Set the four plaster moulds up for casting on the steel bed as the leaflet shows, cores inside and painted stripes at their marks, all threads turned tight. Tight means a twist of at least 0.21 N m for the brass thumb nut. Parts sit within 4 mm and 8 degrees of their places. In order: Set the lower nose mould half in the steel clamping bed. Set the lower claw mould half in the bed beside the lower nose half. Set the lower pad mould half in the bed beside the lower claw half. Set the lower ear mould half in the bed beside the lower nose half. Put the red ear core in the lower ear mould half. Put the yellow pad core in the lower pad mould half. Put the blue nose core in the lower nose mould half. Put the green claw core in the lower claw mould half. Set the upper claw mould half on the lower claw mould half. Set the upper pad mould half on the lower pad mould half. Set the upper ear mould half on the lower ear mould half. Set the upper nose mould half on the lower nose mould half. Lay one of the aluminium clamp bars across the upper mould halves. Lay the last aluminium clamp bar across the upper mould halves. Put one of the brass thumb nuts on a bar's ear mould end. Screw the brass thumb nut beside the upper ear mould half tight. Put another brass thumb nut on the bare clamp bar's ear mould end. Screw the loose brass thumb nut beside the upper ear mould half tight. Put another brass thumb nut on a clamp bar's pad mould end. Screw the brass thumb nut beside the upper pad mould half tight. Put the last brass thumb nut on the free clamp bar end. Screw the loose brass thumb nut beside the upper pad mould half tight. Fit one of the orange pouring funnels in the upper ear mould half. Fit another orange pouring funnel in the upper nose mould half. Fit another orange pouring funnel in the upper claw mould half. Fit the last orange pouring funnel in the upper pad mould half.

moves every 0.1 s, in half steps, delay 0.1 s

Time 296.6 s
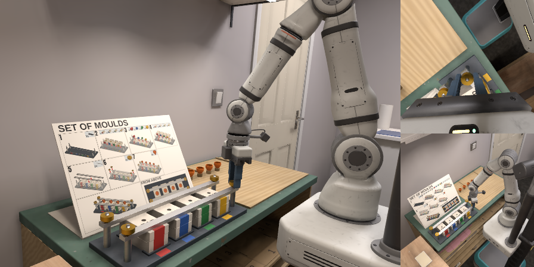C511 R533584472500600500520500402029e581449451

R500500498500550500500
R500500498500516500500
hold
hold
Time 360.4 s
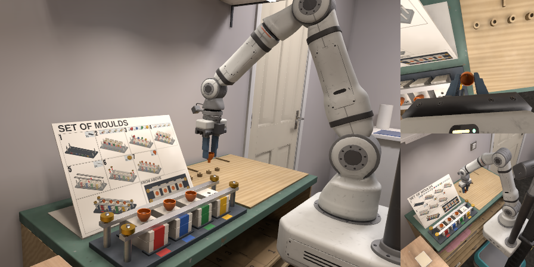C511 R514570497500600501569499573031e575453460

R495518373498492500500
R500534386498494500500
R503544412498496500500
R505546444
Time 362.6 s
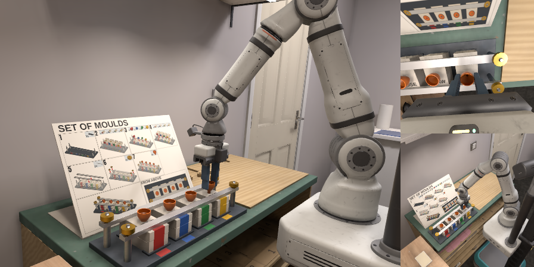C511 R513584464500600500564500577031e569453450

R500508500
R500510500
R500508500
hold
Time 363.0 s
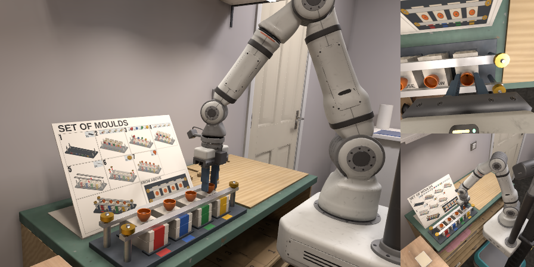C511 R513586464500600500564500577031e568454450

hold
R500500500500500500525
hold
hold
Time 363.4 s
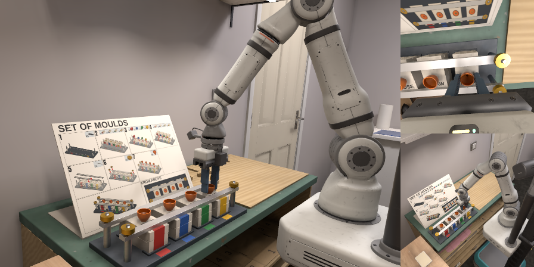C511 R513586464500600500564500577038e568454450

hold
hold
hold
R500496500
R502478498
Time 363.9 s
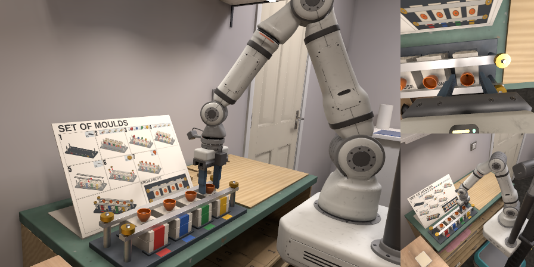C511 R513586464500600500564500577056e567454450

R502454498
R504424498
R508400499
R510394497
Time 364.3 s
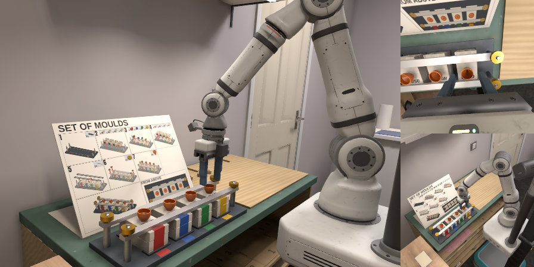C511 R514577464500600500564500577056e575451449

R512402497
R510426497
R508448497
R504472498
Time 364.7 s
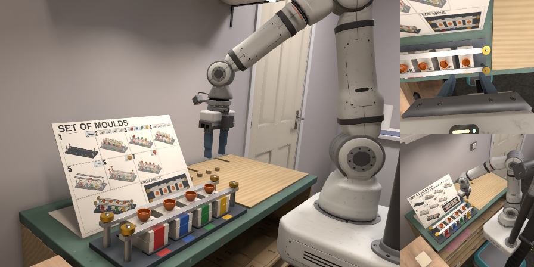C511 R516557463500600500564500577056e591447445

R502488500
R500498500
hold
hold
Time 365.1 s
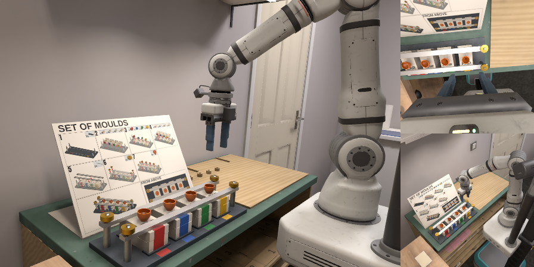C511 R517553463500600500564500577056e593447444

hold
hold
hold
hold
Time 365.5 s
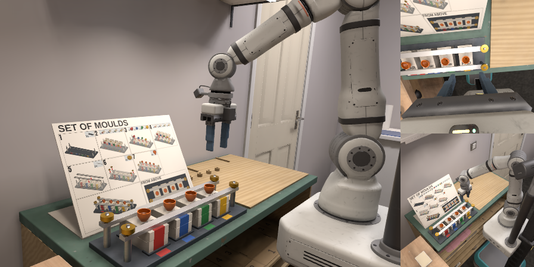C511 R517554463500600500564500577056e593447444

hold
hold
hold
hold
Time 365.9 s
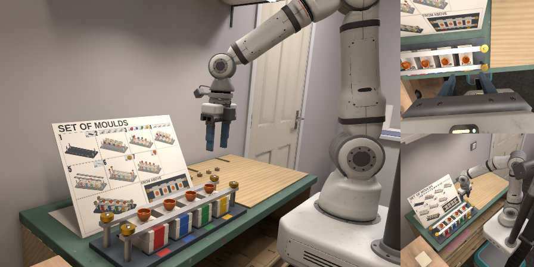C511 R517554463500600500564500577056e593447444

done
